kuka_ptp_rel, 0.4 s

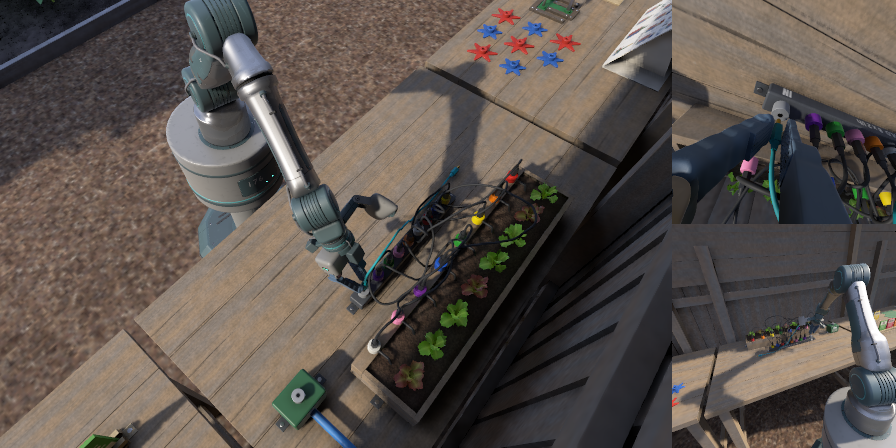R joints 11 33 96 26 30 -44, 698 -72 84, 43 14 -89, -23 97 4, 14. Torso joints 66. Base. Camera 944 -373 987, -38 34 -86, 68 73 -1

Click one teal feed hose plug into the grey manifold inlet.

PTP_REL {A1 0.08, A2 0.80, A3 0.48, A4 1.58, A5 -1.07, A6 -1.64}
GRIP(4.2)
